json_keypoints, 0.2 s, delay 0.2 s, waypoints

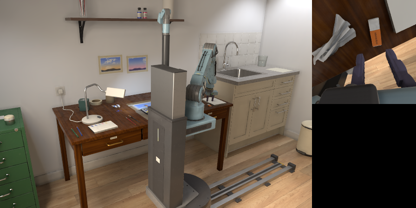R 479 292 71, 4 12 -99, 94 -35 -1, 38. Base. Camera -977 -1189 731, 49 81 -33, 85 -52 1
{"arm": {"points": [474.9, 277.4, 190.1, 452.1, 302.6, 71.3, 506.6, 282.1, 70.8]}, "base": [0.0, 0.0, 0.000]}

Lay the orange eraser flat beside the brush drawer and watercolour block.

{"arm": {"points": [495.8, 294.5, 145.5, 473.0, 319.9, 26.9, 527.4, 299.2, 26.3]}}
